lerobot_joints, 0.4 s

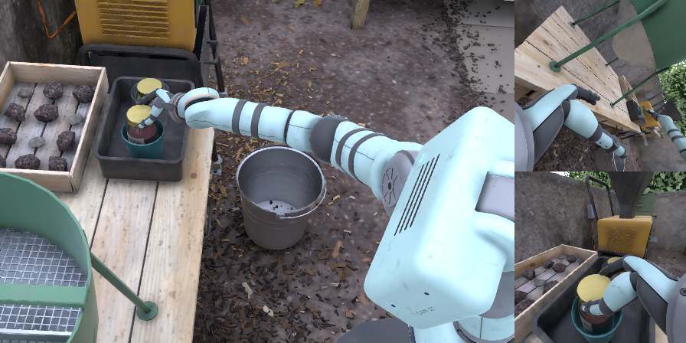R joints 28 57 3 57 31 -36 108, 607 -680 146, 72 8 -69, 13 -99 2, 54, tips 13 9 105, 16 75 107, 4 75 106. L joints 17 65 -57 120 45 19 93, 348 98 154, -5 -99 10, -90 9 43, 81, tips 13 10 103, 18 -89 104, 3 -89 105. Torso joints 122. Camera 367 285 1093, -2 -65 -76, -100 -3 6
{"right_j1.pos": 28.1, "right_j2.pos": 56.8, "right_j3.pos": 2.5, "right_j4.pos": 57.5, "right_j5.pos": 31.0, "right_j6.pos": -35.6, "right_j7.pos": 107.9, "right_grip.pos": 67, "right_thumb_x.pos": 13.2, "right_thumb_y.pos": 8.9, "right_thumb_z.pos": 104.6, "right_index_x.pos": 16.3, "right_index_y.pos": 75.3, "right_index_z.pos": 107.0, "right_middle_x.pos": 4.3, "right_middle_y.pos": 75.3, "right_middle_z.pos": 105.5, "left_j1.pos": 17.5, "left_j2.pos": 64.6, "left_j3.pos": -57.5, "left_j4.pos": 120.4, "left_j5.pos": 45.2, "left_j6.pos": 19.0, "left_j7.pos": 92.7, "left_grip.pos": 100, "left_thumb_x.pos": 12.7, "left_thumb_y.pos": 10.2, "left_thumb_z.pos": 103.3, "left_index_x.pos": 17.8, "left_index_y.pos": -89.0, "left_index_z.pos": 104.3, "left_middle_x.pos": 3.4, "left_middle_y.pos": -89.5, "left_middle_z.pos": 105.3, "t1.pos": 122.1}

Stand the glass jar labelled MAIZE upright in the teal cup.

{"right_j1.pos": 29.3, "right_j2.pos": 55.1, "right_j3.pos": 1.8, "right_j4.pos": 53.9, "right_j5.pos": 28.8, "right_j6.pos": -32.3, "right_j7.pos": 106.9, "right_grip.pos": 48, "right_thumb_x.pos": 15.1, "right_thumb_y.pos": 33.9, "right_thumb_z.pos": 99.7, "right_index_x.pos": 17.4, "right_index_y.pos": 65.5, "right_index_z.pos": 108.4, "right_middle_x.pos": 4.6, "right_middle_y.pos": 59.3, "right_middle_z.pos": 102.6, "left_j1.pos": 17.5, "left_j2.pos": 64.6, "left_j3.pos": -57.5, "left_j4.pos": 120.4, "left_j5.pos": 45.1, "left_j6.pos": 19.1, "left_j7.pos": 92.7, "left_grip.pos": 100, "left_thumb_x.pos": 12.7, "left_thumb_y.pos": 10.2, "left_thumb_z.pos": 103.3, "left_index_x.pos": 17.8, "left_index_y.pos": -89.0, "left_index_z.pos": 104.3, "left_middle_x.pos": 3.4, "left_middle_y.pos": -89.4, "left_middle_z.pos": 105.3, "t1.pos": 122.2}
